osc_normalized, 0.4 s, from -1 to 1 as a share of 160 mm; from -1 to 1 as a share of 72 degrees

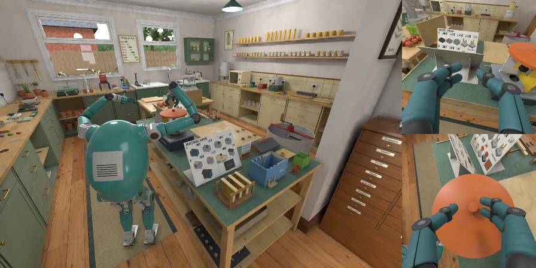R 389 -356 398, 62 15 -77, 23 -97 0, 40, tips 0 -29 145, 12 28 146, -12 28 146. L 537 -1 389, 57 -74 -36, -79 -61 0, 25, tips 0 21 146, 12 -20 147, -12 -20 147. Base. Camera -1083 -510 792, 90 -6 -43, -7 -100 -1

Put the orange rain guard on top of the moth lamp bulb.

[-0.421, 0.311, 0.196, 0.000, 0.000, 0.000, 0.37, 0.000, 0.000, 0.000, 0.000, 0.000, 0.000, 0.000, 0.000, 0.000, 0.000, 0.000, 0.000, 0.000, 0.000, 0.000, 0.61, 0.000, 0.000, 0.000, 0.000, 0.000, 0.000, 0.000, 0.000, 0.000, 0.000, 0.000, 0.000]
